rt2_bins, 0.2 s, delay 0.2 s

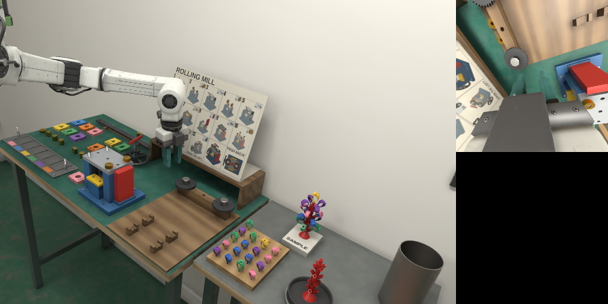R 824 -31 154, 7 0 -100, -100 3 -7, 30. Base. Camera 179 -851 741, 66 59 -46, 71 -70 12

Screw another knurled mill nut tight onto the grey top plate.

0 141 118 119 122 126 181 173 128 128 128
